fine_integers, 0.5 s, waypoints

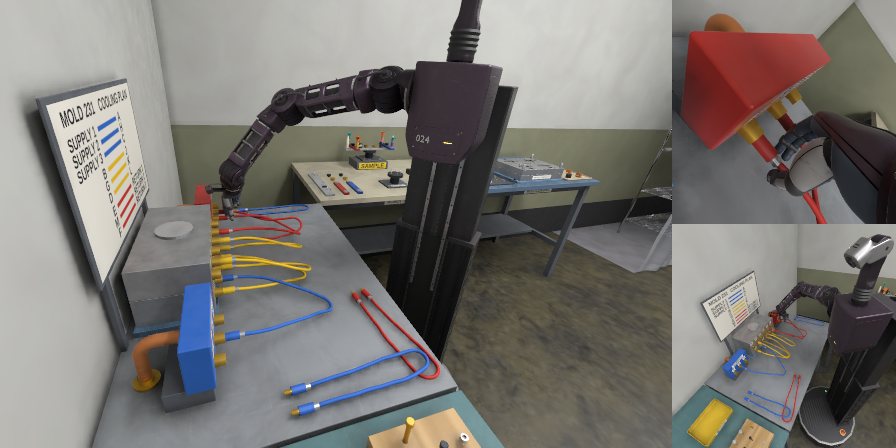R 262 -625 78, 0 12 -99, -44 -89 -11, 18, tips 12 24 104, 20 55 105, 6 55 105, -8 33 53, -18 33 47. Base. Camera 909 233 572, -76 -48 -44, -56 82 7
26165,-62504,7791,-29465,6812,460,1828,1236,2405,10412,1950,5506,10507,576,5480,10506,-824,3342,5261,-1773,3332,4730,0,0,0

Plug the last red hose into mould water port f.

26353,-59833,11721,-29116,8016,262,2642,1291,2001,10434,1994,5834,10541,563,6006,10575,-832,3366,5514,-1817,3359,4853,-16,7,-12
